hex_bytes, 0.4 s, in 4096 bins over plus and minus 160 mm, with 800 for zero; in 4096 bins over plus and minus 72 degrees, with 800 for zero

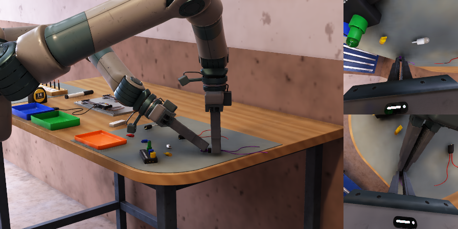R 112 474 1523, 2 100 -1, 12 0 99, 13. L 76 469 1531, 79 56 -24, 11 25 96, 9. Camera 1333, -1 24 97, 100 3 0

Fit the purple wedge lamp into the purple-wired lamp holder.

80F7F8809800800800FFF7F180A80B800800800FFF
